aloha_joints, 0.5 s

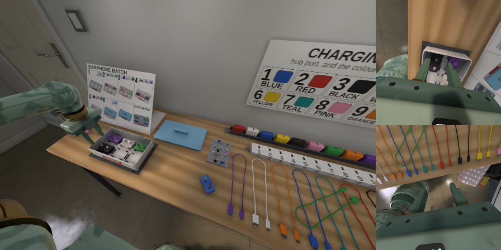R joints 121 107 -95 135 139 -127 74, 304 -439 931, 1 0 -100, 0 -100 0, 56. L joints 122 96 -116 108 116 -100 133, 388 519 841, 0 1 -100, 100 -1 0, 40. Torso joints 222. Base. Camera 194 27 1259, 67 24 -70, 34 -94 0
[2.123, 1.669, -2.027, 1.886, 2.026, -1.741, 2.323, 0.36, 2.119, 1.876, -1.665, 2.363, 2.430, -2.214, 1.284, 0.51, 0.222, 0.000, 0.000, 0.000]

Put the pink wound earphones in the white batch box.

[2.060, 1.546, -1.979, 1.356, 2.124, -1.710, 1.850, 0.47, 2.119, 1.875, -1.665, 2.363, 2.430, -2.214, 1.285, 0.51, 0.222, 0.000, 0.000, 0.000]
